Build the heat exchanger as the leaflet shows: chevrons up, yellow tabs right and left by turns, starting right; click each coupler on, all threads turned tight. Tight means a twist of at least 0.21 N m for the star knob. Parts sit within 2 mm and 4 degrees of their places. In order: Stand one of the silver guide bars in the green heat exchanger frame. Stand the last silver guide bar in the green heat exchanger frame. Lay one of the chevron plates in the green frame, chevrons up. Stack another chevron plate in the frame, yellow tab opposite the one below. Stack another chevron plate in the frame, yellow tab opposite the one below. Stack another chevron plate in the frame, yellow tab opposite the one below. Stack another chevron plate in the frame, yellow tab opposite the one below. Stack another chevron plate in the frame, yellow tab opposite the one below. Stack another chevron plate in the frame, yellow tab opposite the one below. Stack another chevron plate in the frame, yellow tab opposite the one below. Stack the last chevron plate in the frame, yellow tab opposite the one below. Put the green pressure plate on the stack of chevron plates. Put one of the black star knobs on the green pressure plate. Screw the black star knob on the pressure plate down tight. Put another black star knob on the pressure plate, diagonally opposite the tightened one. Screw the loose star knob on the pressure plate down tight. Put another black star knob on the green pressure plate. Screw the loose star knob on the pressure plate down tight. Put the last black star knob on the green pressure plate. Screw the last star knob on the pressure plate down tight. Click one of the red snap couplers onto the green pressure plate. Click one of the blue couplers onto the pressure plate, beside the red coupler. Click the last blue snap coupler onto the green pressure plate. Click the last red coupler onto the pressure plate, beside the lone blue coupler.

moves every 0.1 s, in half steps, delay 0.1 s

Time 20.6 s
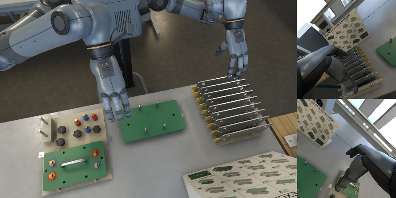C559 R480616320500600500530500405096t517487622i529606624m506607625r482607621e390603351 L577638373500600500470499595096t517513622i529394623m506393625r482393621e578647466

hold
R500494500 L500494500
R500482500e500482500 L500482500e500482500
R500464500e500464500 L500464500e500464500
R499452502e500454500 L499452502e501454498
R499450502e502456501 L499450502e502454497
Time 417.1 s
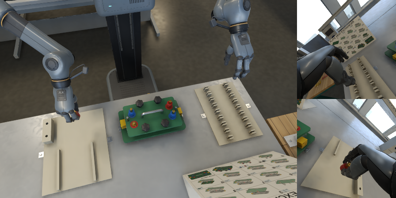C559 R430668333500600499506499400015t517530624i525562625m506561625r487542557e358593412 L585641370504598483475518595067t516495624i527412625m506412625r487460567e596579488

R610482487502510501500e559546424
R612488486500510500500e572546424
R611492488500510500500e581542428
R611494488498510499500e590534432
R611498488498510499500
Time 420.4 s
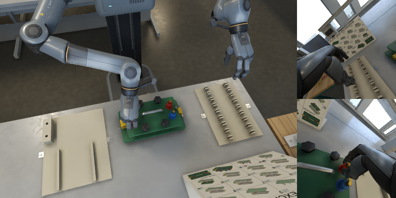C559 R488675328501600498490498400014t517530623i525562625m506561625r486543557e403615381 L585641370504598483475518595067t516495624i527412625m506412625r487460567e596579488

R502526501
hold
R502516501
R502506501
R502496501
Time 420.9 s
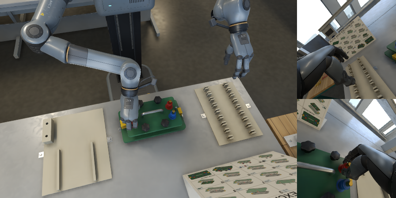C559 R488676327501600497490497401014t517531623i525561624m506561624r486543557e403616381 L585641370504598483475518595067t516495624i527412625m506412625r487460567e596579488

R502490501
R502488501
hold
hold
R503492502t502515496i499492498m500492497
R503494502t500501500i500499500m500499500
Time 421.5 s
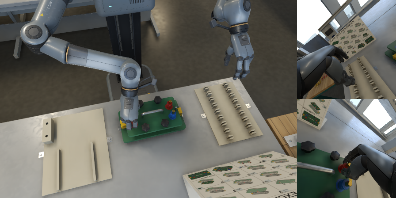C559 R488675327501600499490499400014t517530623i525562625m506561625r486543557e403616381 L585642369504598483475517595067t516495624i527412625m506412625r487460567e596579488

Rt500499500i500501500m500501500
R502492501t500499499i500501499m500501499
R502478501t500498499i500502499m500502499
R499462502t500498500i500502500m500502499e496476495
R492442504500498500500t500495500i501506500m500506499r500499503
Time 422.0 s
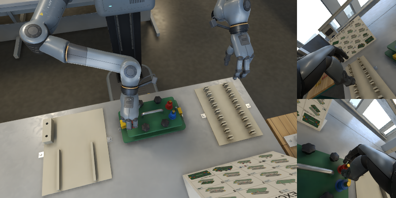C559 R488672328501600498491498400020t516528623i525564624m506564625r486543557e403615381 L585641370504598483475518595067t516495624i527412625m506412625r487460567e596579488

R481434508502494501500t500497501i500504500m500505500r500498506
R459436522502488501500t500493500i501508500m500509500r500498507
R438444533502482501500t500489500i501512500m500512500r500499505
R425450541503476500500t500485500i501516500m500515500r500500504
R421454543503474500500t500485500i501514500m500514500r500500502e404452548
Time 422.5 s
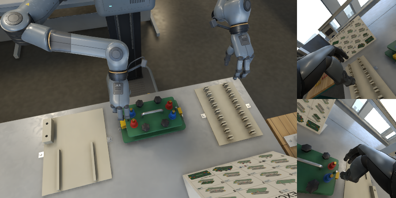C559 R478656333501600499501499400043t516517623i526577625m506577624r487540565e391606383 L585642370504598483475518595067t516495624i527412625m506412625r487460567e596579488

R421456543502476501500
R425456541502476501500r500500501
R438464536503480502500
R453474527503484502500
R475486514
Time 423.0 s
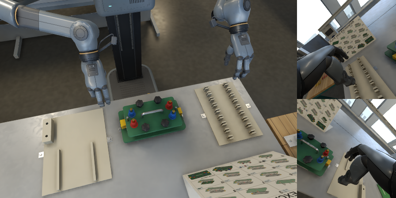C559 R459645344500600499522499402067t516505623i527588625m506589624r487541567e368594398 L585641370504598483475518595067t516495624i527412625m506412625r487460567e596579488

hold
hold
Rt501505500i500497500m500497500
Rt501511500i499492500m500492500
Rt500514500i499488500m500488500
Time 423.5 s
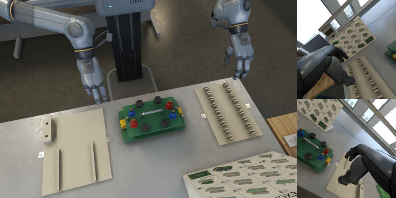C559 R458644345500600500524500403063t517507623i527586625m506587624r487541567e366591402 L585642370504598483475518595067t516495624i527412625m506412625r487460567e596579488

Rt500512500i499488500m500488500
Rt500510500i499489500m500488500
Rt501504500i500497500m500498500r500500499
Rt500498500i500498500m500499500r500499500
Rt500502500i500498500m500497500
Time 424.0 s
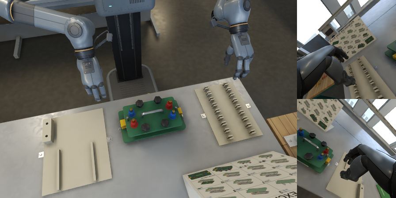C559 R457644345500600500524500403034t517522623i526572625m506573624r487541566e366591402 L585641370504598483475518595067t516495624i527412625m506412625r487460567e596579488

Rt500505499i500496499m500496499r500500499
Rt501517497i499491498m500492498r500500497
Rt500501500i500499500m500499500r500501500
Rt500503500i500498500m500498500r500501500
Rt499493502i500504501m500503501r500500502
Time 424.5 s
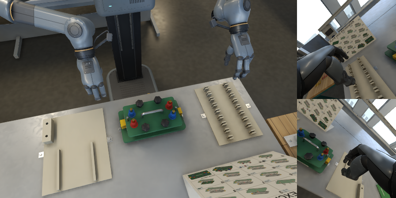C559 R457644345500600500524500403021t517530622i525566624m506567624r487540565e366591402 L585641370504598483475518595067t516495624i527412625m506412625r487460567e596579488

Rm500502501
hold
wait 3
Rt500495500i500505500m500505500
Rt500489500i501510500m500510500
Rt500485500i501515500m500515500
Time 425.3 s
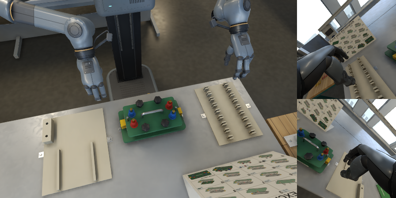C559 R457644345500600500524500403030t516524624i526570625m506570625r487540567e366591402 L585641370504598483475518595067t516495624i527412625m506412625r487460567e596579488

Rt500485500i501514500m500515500
hold
hold
Ri500502500m500501500
Ri500501500
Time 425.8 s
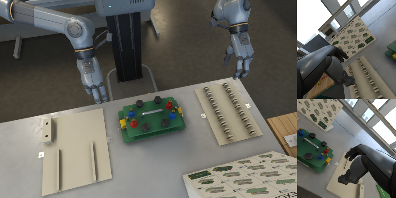C559 R457644345500600500524500403066t516506624i527588625m506589625r487540567e366591402 L585641370504598483475518595067t516495624i527412625m506412625r487460567e596579488

hold
hold
hold
hold
hold
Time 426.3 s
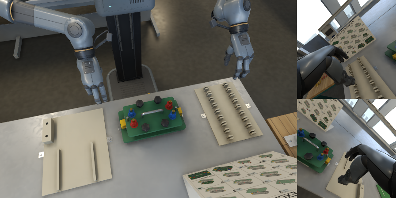C559 R457644345500600500524500403067t516505624i527588625m506589625r487540567e366591402 L585641370504598483475518595067t516495624i527412625m506412625r487460567e596579488

hold
hold
hold
hold
hold
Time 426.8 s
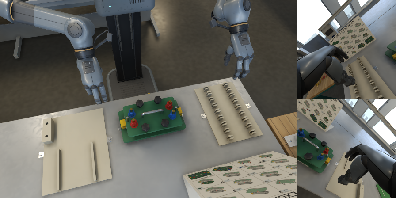C559 R457644345500600500524500403067t516505624i527588625m506589625r487540567e366591402 L585641370504598483475518595067t516495624i527412625m506412625r487460567e596579488

done
